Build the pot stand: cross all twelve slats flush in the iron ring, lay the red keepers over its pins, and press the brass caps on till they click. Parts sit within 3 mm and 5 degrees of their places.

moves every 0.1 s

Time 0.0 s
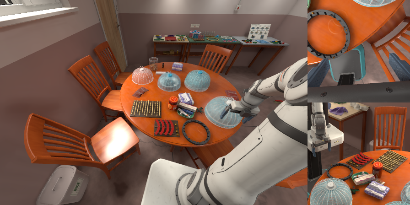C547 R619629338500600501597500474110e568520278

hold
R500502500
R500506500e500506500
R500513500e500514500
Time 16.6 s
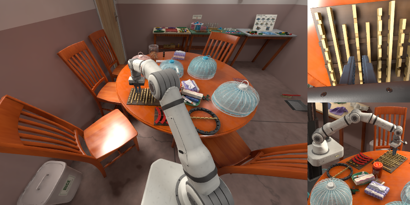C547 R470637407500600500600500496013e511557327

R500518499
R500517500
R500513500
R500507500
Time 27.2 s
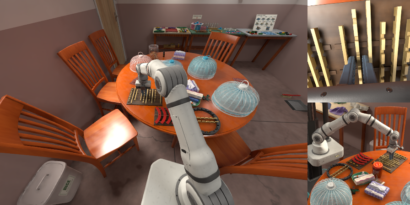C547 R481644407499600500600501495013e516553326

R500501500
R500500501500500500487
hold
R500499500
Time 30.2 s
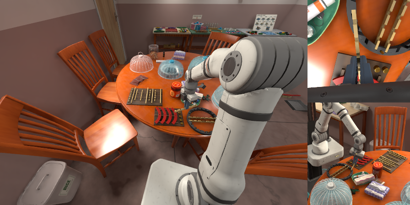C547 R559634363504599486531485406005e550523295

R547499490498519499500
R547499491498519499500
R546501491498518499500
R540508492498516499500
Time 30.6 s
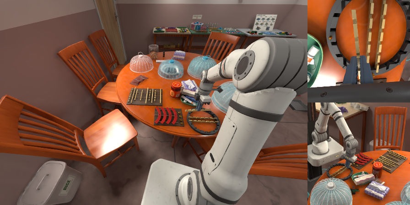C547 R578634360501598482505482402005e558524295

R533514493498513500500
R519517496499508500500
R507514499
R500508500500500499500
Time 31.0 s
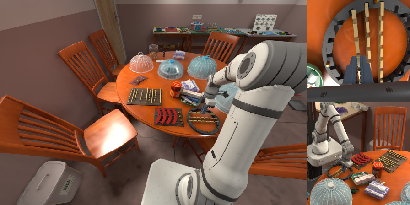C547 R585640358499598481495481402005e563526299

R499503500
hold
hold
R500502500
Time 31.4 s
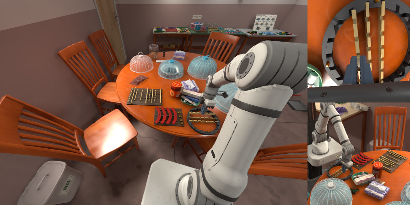C547 R585641358499598481495481402005e563527299

R500504500
R500504501
R500502502
R500501503
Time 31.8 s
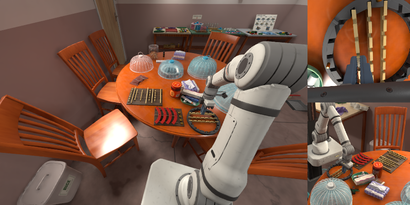C547 R585642359499598481495481402005e563527300

R500502502
R500503501505500500500
R500503500510500499500
R499504499512500499500
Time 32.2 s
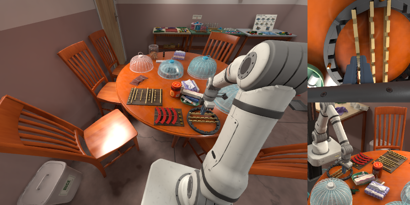C547 R585643359500599490495490401005e563526298

R499505499511500499500
R500505499508500500500
R500504500506500500500
R500503500
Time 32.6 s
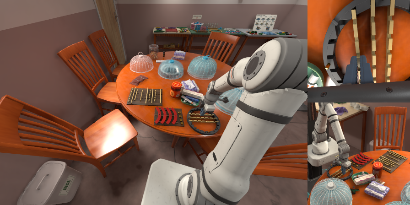C547 R585645359500600500496500400005e562524294

hold
hold
R500499500500500500510
R500499500500500500508
hold
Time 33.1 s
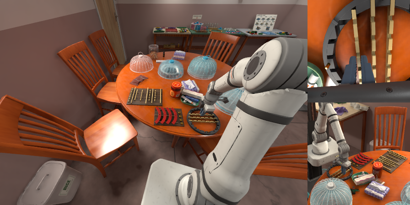C547 R585645359500600501496501400013e562524294

R500498500
R500490500
R498480501
R486470505500496500500
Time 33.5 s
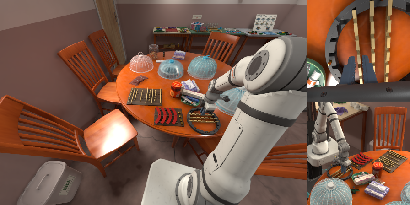C547 R585642359500600501496501400013e561523291

R472467511500490500500
R458476516500485500500
R450488520500483500500
R446497521500482501500
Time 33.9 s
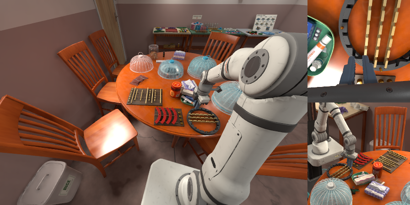C547 R569631365501600501514501401013e554521289

R445499521500481501500
R445500521500481501500
R445501522500481500500
R446501521500481500500
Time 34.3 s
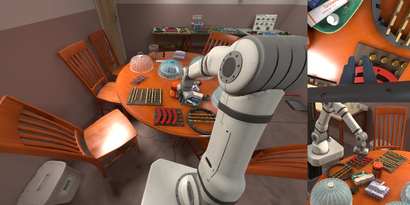C547 R546631373500600501540500408013e547523294

R446500521500481501500
R445500521500481501500
R445501522500482501500
R445500521500482501500
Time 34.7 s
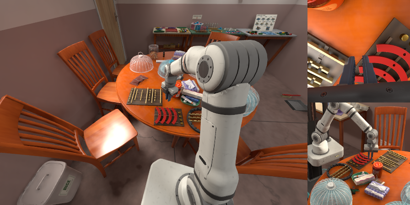C547 R524631382500600500563500422013e539527302

R446500521500481501500
R446500521500481500500
R445500522500481500500
R445500522501481501500
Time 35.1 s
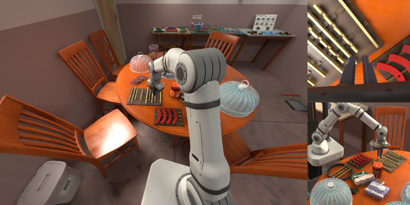C547 R501631390500600500582500442013e528534311

R446500521501482501500
R446500521500482501500
R445500521500481500500
R445500522500481500500
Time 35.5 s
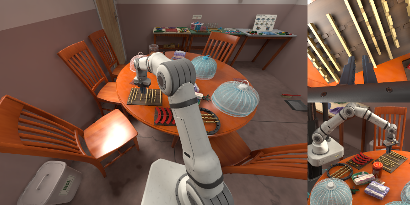C547 R481631398500600500593500463013e517545319

R446500521500482501500
R450503520500483501500
R455505518501484501500
R469508512501489500500
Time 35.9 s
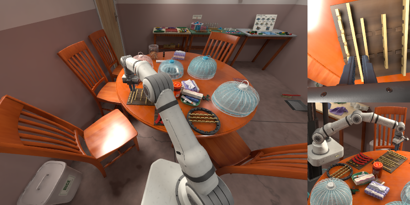C547 R459632406500600500599500488013e504563328

R483509506500494500500
R494506503
hold
hold
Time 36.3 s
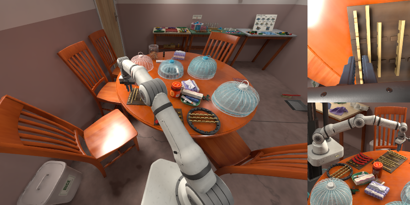C547 R453635409500600500600500496013e501569330

hold
hold
R501507500
R501514500
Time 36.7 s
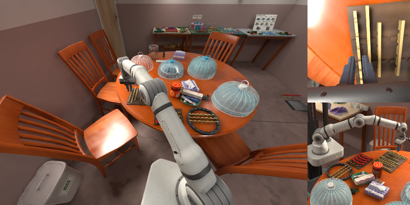C547 R453635409500600500600500496013e501569330

R500520500
R500519500
R500514499
R500509499
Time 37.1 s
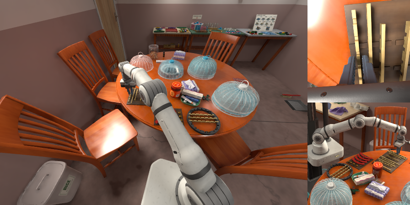C547 R453643409500600500600500496013e501570331

hold
hold
hold
R500500500501500500487
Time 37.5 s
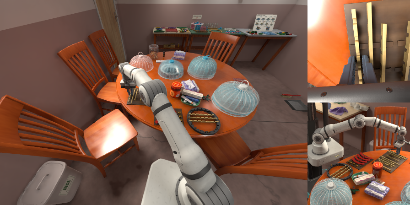C547 R453644409500600500600500496013e501570331

hold
R500500500500500500500
hold
hold
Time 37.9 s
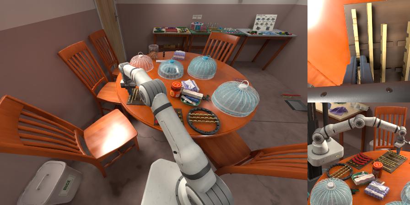C547 R453644409500600500600500496005e501570331

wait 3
R501490500
R503481498500501500500
R517475490500506501500
R532476481500511502500
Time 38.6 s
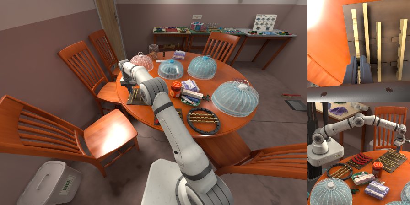C547 R455638407499600500600501492005e503565328

R545482475500515502500
R548492473500517502500
R550499472500518502500
R550499471501518502500
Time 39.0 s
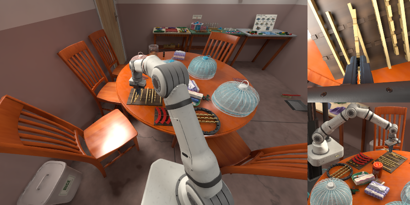C547 R472634398496600501596504473005e516544318

R550499471501517501500
R550500472500517501500
R550500472500517501500
R550499472501517502500
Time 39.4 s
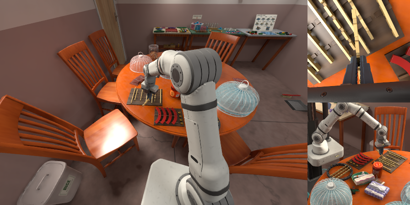C547 R493634387494600504586507450005e528532306

R550499472501517501500
R550500472501518501500
R550500472501518501500
R550499472501517501500
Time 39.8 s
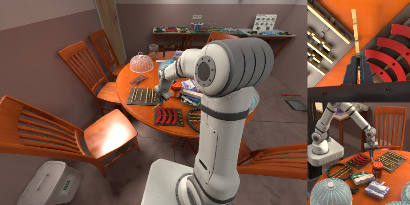C547 R516634374493599508568511428005e538524295

R550499473502517501500
R550500473502517501500
R551500472502517501500
R551500473501517500500
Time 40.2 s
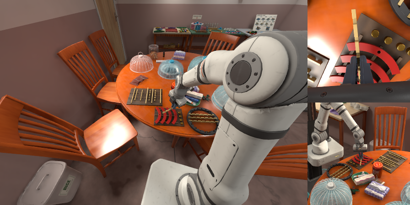C547 R535634364493599512551514415005e546519283

R550499473501518500500
R550499473502518500500
R551499472502517500500
R551500473502517500500
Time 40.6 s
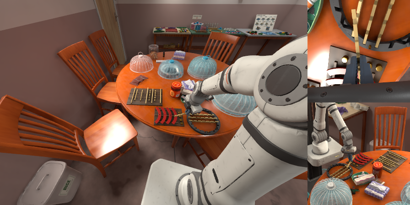C547 R558634352495598517525517405005e550516272

R551500473501517500500
R550501473501517499500
R545507476502515499500
R537513481501513499500
